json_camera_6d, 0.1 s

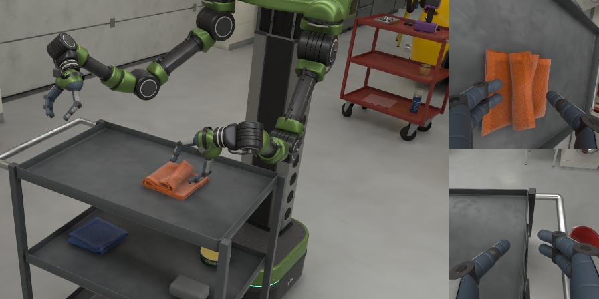R -535 -115 1669, -26 95 -19, -95 -21 25, 40, tips 0 -29 145, 12 28 147, -12 28 147. L -120 56 1545, -64 65 41, -68 -73 8, 64, tips 0 41 146, 12 -40 147, -12 -40 147. Camera 1637, 8 -89 -44
{"right": {"position": [-0.535, -0.115, 1.669], "rotation": [-0.193, -0.240, -0.951, -0.946, -0.213, 0.246], "gripper": 0.040, "thumb": [0.000, -0.029, 0.145], "index": [0.012, 0.028, 0.147], "middle": [-0.012, 0.028, 0.147]}, "left": {"position": [-0.120, 0.056, 1.545], "rotation": [-0.350, 0.227, -0.909, -0.680, -0.729, 0.080], "gripper": 0.064, "thumb": [0.000, 0.041, 0.146], "index": [0.012, -0.040, 0.147], "middle": [-0.012, -0.040, 0.147]}}

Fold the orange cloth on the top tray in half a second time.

{"right": {"position": [-0.535, -0.115, 1.669], "rotation": [-0.194, -0.241, -0.951, -0.946, -0.211, 0.246], "gripper": 0.040, "thumb": [0.000, -0.029, 0.145], "index": [0.012, 0.028, 0.147], "middle": [-0.012, 0.029, 0.147]}, "left": {"position": [-0.119, 0.054, 1.539], "rotation": [-0.362, 0.182, -0.914, -0.779, -0.598, 0.190], "gripper": 0.064, "thumb": [0.000, 0.041, 0.146], "index": [0.012, -0.040, 0.147], "middle": [-0.012, -0.040, 0.147]}}
